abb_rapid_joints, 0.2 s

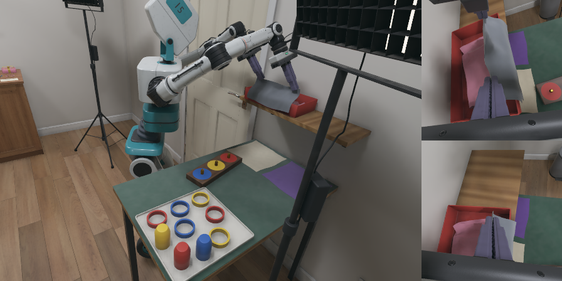R joints 131 21 -112 57 -85 90 88, 649 -270 444, 47 -28 -84, -80 -54 -26, 2. L joints 116 3 -73 72 86 -83 12, 539 -114 445, 51 -36 -78, -80 -54 -26, 2. Torso joints 337. Base. Camera 130 -1280 723, 14 87 -48, 99 -11 8
T_ROB_R: MoveAbsJ [130.7,21.4,-112.4,56.9,-84.9,89.8,88.4], vmax, fine, tool0;
T_ROB_R: g_MoveTo 1.9;
T_ROB_L: MoveAbsJ [115.5,3.5,-73.4,72.0,86.2,-83.2,12.2], vmax, fine, tool0;
T_ROB_L: g_MoveTo 1.9;
Set_torso [336.6];
Set_base [0.0,0.0,0.0];

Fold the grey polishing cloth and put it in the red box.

T_ROB_R: MoveAbsJ [127.4,17.8,-112.9,52.2,-85.3,88.6,87.0], vmax, fine, tool0;
T_ROB_R: g_MoveTo 1.6;
T_ROB_L: MoveAbsJ [113.2,5.9,-75.1,72.7,86.4,-80.5,11.1], vmax, fine, tool0;
T_ROB_L: g_MoveTo 1.7;
Set_torso [337.7];
Set_base [0.0,-0.1,0.0];
